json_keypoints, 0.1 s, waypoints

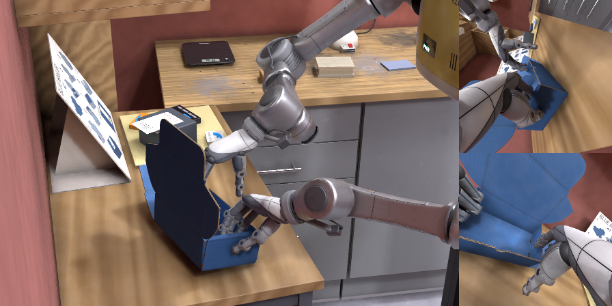R 640 -4 72, 16 -1 -99, 99 -6 16, 89, tips 11 3 136, 25 102 137, 7 113 134, -11 105 131. L 661 192 66, 69 1 -72, -14 98 -12, 5, tips 17 -41 134, 25 -62 135, 6 -62 136, -11 -63 132. Base. Camera 985 1333 911, -23 -85 -47, -96 27 -1
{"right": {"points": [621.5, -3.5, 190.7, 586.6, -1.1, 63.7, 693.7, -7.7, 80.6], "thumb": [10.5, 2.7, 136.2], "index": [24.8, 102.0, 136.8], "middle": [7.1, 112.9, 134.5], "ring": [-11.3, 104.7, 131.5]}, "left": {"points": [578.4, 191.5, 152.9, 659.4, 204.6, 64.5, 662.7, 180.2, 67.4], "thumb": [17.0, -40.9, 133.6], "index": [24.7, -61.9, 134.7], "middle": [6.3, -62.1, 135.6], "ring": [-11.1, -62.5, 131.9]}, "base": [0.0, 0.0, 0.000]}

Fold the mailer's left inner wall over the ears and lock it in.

{"right": {"points": [620.6, -3.3, 184.8, 587.4, -0.8, 58.6, 689.1, -6.9, 73.7], "thumb": [9.1, 4.6, 136.1], "index": [24.9, 102.4, 136.8], "middle": [6.6, 106.3, 135.5], "ring": [-11.3, 105.0, 131.5]}, "left": {"points": [578.4, 191.4, 153.3, 659.8, 202.0, 65.2, 662.4, 182.3, 67.5], "thumb": [17.1, -51.2, 130.2], "index": [23.5, -55.9, 132.6], "middle": [6.8, -58.8, 133.8], "ring": [-10.8, -60.6, 130.4]}, "base": [-0.3, 0.6, 0.000]}
